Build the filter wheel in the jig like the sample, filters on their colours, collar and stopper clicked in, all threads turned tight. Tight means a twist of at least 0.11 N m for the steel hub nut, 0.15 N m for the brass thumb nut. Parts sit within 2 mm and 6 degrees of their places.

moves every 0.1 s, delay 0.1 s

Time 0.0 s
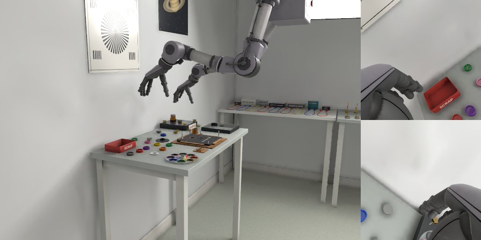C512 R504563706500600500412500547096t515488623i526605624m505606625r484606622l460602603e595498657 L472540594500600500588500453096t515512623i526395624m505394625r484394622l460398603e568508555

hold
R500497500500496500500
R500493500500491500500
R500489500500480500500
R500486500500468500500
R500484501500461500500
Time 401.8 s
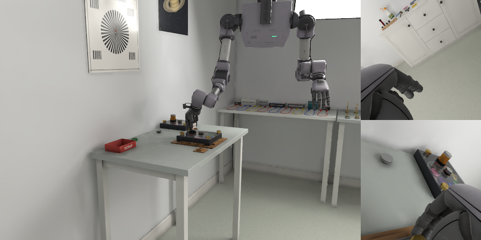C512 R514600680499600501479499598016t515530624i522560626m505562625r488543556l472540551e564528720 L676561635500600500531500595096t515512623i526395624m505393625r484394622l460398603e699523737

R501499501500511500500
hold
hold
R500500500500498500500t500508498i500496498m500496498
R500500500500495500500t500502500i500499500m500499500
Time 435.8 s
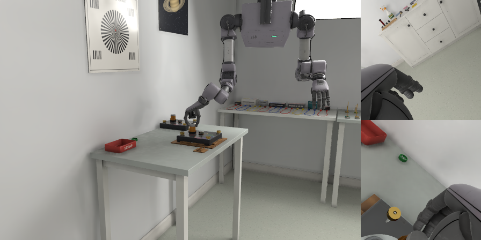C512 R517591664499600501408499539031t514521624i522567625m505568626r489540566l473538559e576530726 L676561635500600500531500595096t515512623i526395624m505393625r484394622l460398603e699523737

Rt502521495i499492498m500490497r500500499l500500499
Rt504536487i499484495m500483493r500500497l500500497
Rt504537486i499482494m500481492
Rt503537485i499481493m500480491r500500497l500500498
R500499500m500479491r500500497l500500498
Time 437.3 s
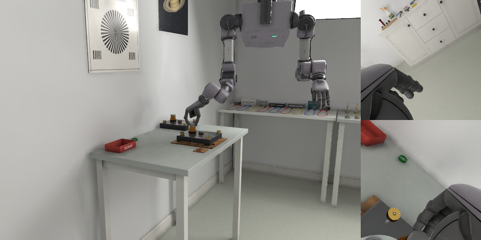C512 R517589663499600501408499539026t514526624i522566625m505567625r488542556l472540551e577530726 L676561635500600500531500595096t515512623i526395624m505393625r484394622l460398603e699523737

Ri498476491
R500499500t507546475i498476490m500473486
Rt507547475
hold
R500501500
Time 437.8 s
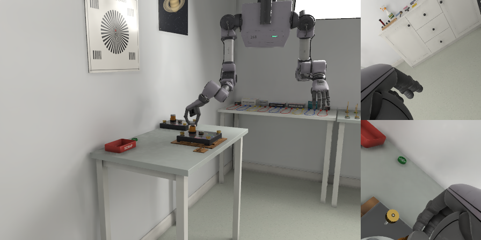C512 R517588663499600501408499539025t514526624i522565625m505567625r488543556l472540551e577530726 L676561635500600500531500595096t515512623i526395624m505393625r484394622l460398603e699523737

R500504500
R500505499
R500506499
R500506500
R500506501
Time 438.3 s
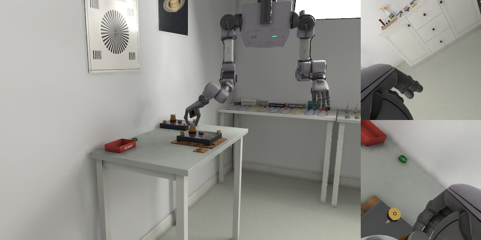C512 R517590663499600501408499540025t513526624i522565625m505567625r488543556l472540551e576530725 L676561635500600500531500595096t515512623i526395624m505393625r484394622l460398603e699523737

R500507500
R500509500
R501512501t510547475
R502514501t509548475m500474488
R502515502
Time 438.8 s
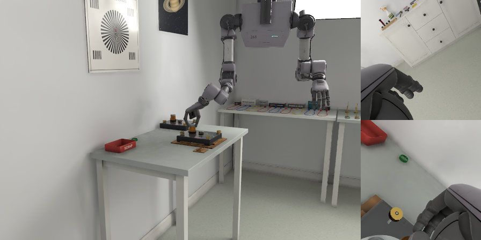C512 R516591663499600501408499540025t512525624i522564624m505567624r488543556l472540551e576530725 L675561635500600500531500595096t515512623i526395624m505393625r484394622l460398603e699523737

R502516502
R502516502
R502515502500499499500
hold
R503515503
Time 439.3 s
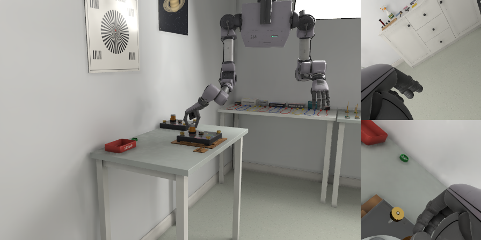C512 R516592663499600501408499540024t511524624i522562623m505566624r488543556l472540551e576530725 L675561635500600500531500595096t515512623i526395624m505393625r484394622l460398603e699523737

hold
R503512503
R503508503
R503505503
R503503502
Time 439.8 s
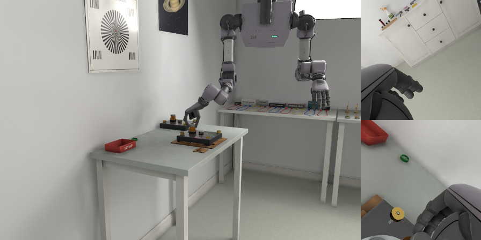C512 R516592663499600500408499539025t511525624i522562623m505566624r488543556l472540551e576530725 L675561635500600500531500595096t515512623i526395624m505393625r484394622l460398603e699523737

R503502502
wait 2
R502501502
R502499502
R502499502
hold
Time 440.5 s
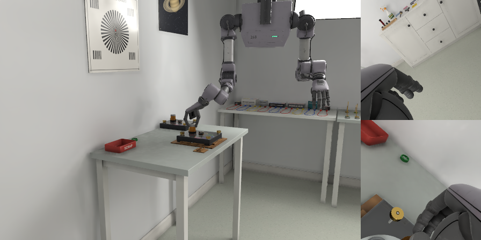C512 R516591663499600501408499539025t511525624i522563624m505567625r488543556l472540551e576530725 L676561635500600500531500595096t515512623i526395624m505393625r484394622l460398603e699523737

hold
Rt506538485i499483494m500480492
Rt502514497i500494499m500493498
Rt500499500i500501500m500499500
Rm500501500
hold
Rt500500499i500500499
Rt500498500i500502500m500502500
Rt501493499i501507500m500506499r500499503l500499502
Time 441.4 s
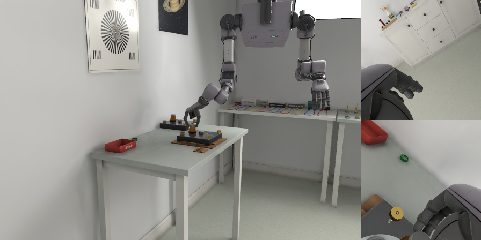C512 R516591663499600501408499539031t512522624i522566624m505569625r488543556l472540551e576530725 L676561635500600500531500595096t515512623i526395624m505393625r484394622l460398603e699523737

Rt502494500i501511500m500509499r500497506l501498505
Rt503497501i501510501m500505500r500497507l501498506
Rt502501501i500503501m500501501r500498506l500499505
R500499500i500499501m500498501r500500504l500500503
R500498501r500500503l500500502
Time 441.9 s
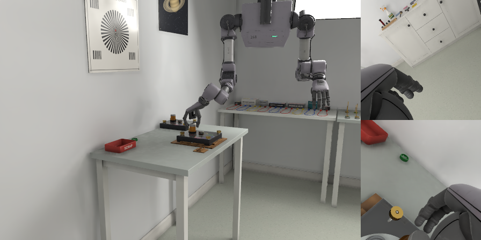C512 R517591663500600501408499539044t514517624i523577625m505576625r489540564l473538558e576530725 L676561635500600500531500595096t515512623i526395624m505393625r484394622l460398603e699523737

R500498501
hold
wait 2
Rt501503500i500496500m500496500
Rt501505500i499494500m500494500
Ri499494500
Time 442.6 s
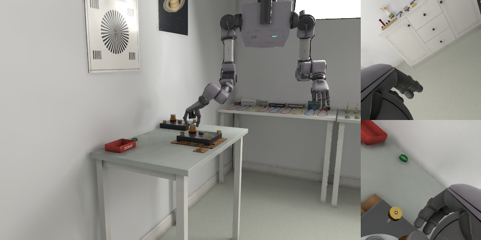C512 R517591663500600501408499539038t515520624i523573626m505573626r489540566l473538559e577530726 L676561635500600500531500595096t515512623i526395624m505393625r484394622l460398603e699523737

Rt500504500i499494500m500494500
Rt500504500i499494500m500494500
Rt500501500i499494500m500499500
Rt500506499i500496499m500496498
Rt501518495i499492497m500492496r500500497l500500498
Rt502521494i499490496m500489496
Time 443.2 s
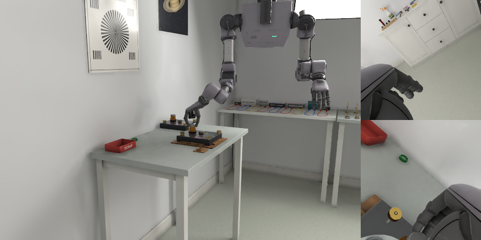C512 R517591664499600501408499539029t515523625i522566626m505568626r489540566l473538559e576530726 L676561635500600500531500595096t515512623i526395624m505393625r484394622l460398603e699523737

Rr500500497l500500497
Rt502520495i499489497m500489496r500500497
R500499500l500500498
R500498500r500500497l500500498
hold
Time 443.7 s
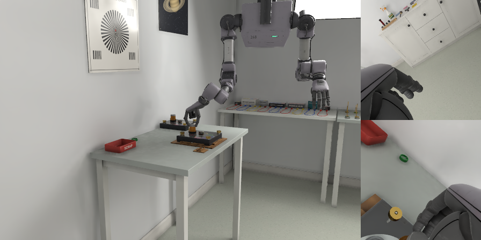C512 R517591663500600501408499539027t515525624i522566625m505568625r489540560l473538555e576530726 L676561635500600500531500595096t515512623i526395624m505393625r484394622l460398603e699523737

Rt502521494i499488497m500488496r500501497l500501498
Rt502524492i499487496m500486495l500501498
Rt502527491i499485495m500485494r500501498l500501498
Rt501514497i499493498m500492498r500500499l500500499
Rt500499500i500501500m500501500r500499501l500499501
hold
Ri500501500
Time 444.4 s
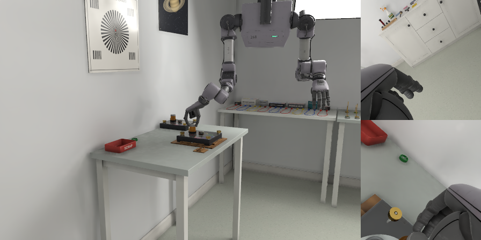C512 R517590663500600501408499539031t515523624i522568626m505569626r489540558l473538553e576530726 L676561635500600500531500595096t515512623i526395624m505393625r484394622l460398603e699523737

Rt500500499m500501500
Rt500499500i500501500
Rt500495500i500505500m500505500r500500501l500500501
Rt500493500i501509499m500506499r500500504l500500503
Rt500496500i501507499r500500505l500500504
Rt500499500i500503500r500500505l500500504
Rr500500504l500500503
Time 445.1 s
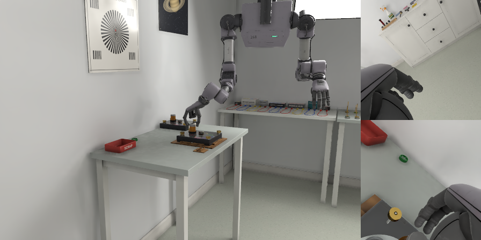C512 R517590663500600501408499539044t515517624i523576625m505576625r489540563l473538557e576530726 L676561635500600500531500595096t515512623i526395624m505393625r484394622l460398603e699523737

hold
R500495500
R500485500
R500474500
R501466500
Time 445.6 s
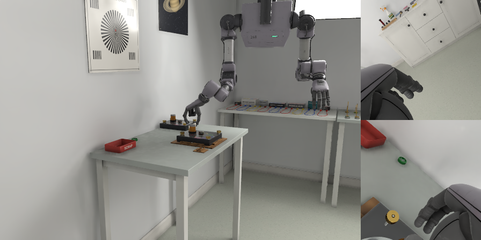C512 R517586663500600500408499539043t515517624i523576625m505576625r489540566l473538559e577530726 L676561635500600500531500595096t515512623i526395624m505393625r484394622l460398603e699523737

R501466500
R500474499
R500485499500500500500
R500494500
hold
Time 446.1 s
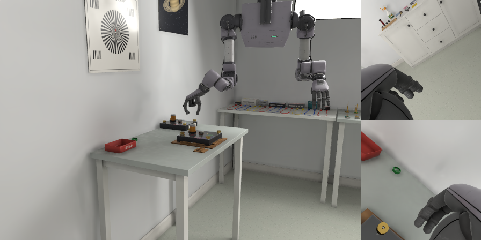C512 R517573663500600500408500539043t515517624i523576625m505576625r489540566l473538559e578530726 L676561635500600500531500595096t515512623i526395624m505393625r484394622l460398603e699523737

hold
hold
hold
hold
hold
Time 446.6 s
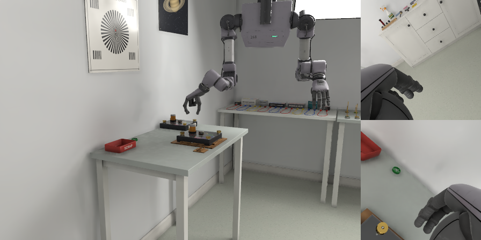C512 R517573663500600500408499539043t515517624i523576625m505576625r489540566l473538559e578530726 L676561635500600500531500595096t515512623i526395624m505393625r484394622l460398603e699523737

hold
hold
hold
hold
hold
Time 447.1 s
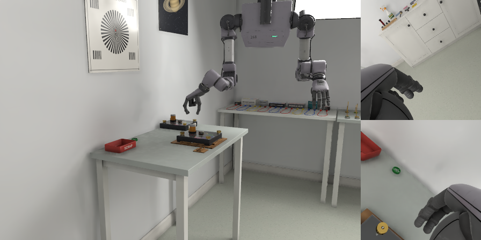C512 R517573663500600500408499539043t515517624i523576625m505576625r489540566l473538559e578530726 L676561635500600500531500595096t515512623i526395624m505393625r484394622l460398603e699523737

done
